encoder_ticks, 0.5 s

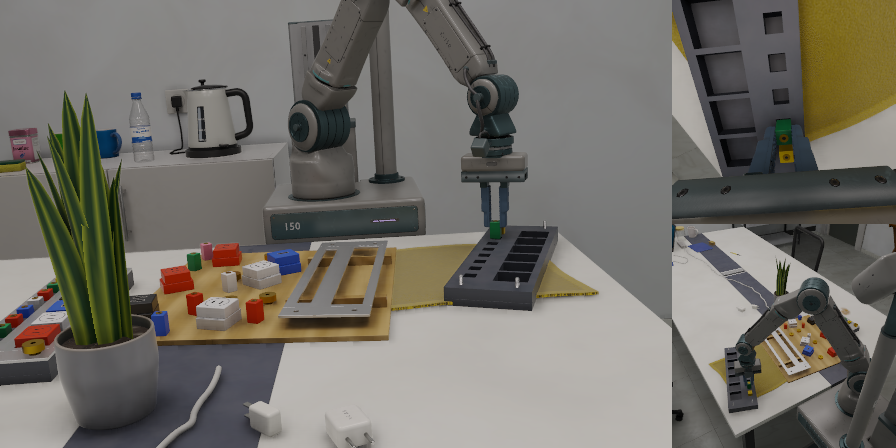R joints -44 30 1 113 -1 37 66, 390 326 62, 0 0 -100, -36 -93 0, 17. Torso joints 430. Base. Camera 1643 87 355, -97 -4 -22, -3 100 -7
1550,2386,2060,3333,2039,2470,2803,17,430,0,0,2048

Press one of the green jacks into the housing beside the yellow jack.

1549,2407,2059,3336,2039,2447,2803,0,430,0,0,2048
